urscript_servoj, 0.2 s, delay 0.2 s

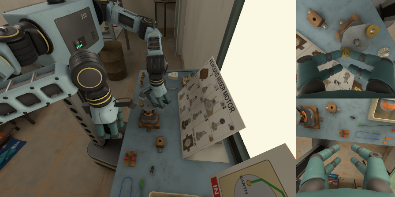R joints 74 75 -71 121 -92 95 -66, 401 -298 252, 1 0 -100, 37 -93 1, 24, tips 19 -20 131, 19 20 131, -19 21 131, -19 -20 131. L joints 71 4 -87 74 71 -87 40, 462 -49 131, 0 0 -100, -87 50 0, 12, tips 18 14 108, 19 -14 108, -19 -14 109, -19 14 109. Torso joints 778. Base. Camera 611 -478 619, -29 65 -70, 94 34 -7
servoj([1.2901, 1.3032, -1.2419, 2.1156, -1.6127, 1.6571, -1.1470]) # right
rq_move(199) # right
set_thumb([0.019, -0.020, 0.131]) # right
set_index([0.019, 0.020, 0.131]) # right
set_middle([-0.019, 0.021, 0.131]) # right
set_ring([-0.019, -0.020, 0.131]) # right
servoj([1.2405, 0.0693, -1.5106, 1.2837, 1.2457, -1.5117, 0.6942]) # left
rq_move(228) # left
set_thumb([0.018, 0.014, 0.108]) # left
set_index([0.019, -0.014, 0.108]) # left
set_middle([-0.019, -0.014, 0.109]) # left
set_ring([-0.019, 0.014, 0.109]) # left
set_torso([0.778])
set_base([0.000, 0.000, 0.0000])

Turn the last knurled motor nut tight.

rq_move(200) # right
set_thumb([0.019, -0.020, 0.130]) # right
set_ring([-0.019, -0.021, 0.131]) # right
servoj([1.2946, -0.0093, -1.5860, 1.1629, 1.3192, -1.4522, -0.3935]) # left
rq_move(223) # left
set_thumb([0.019, 0.015, 0.109]) # left
set_index([0.019, -0.014, 0.110]) # left
set_base([0.000, 0.000, 0.0001])
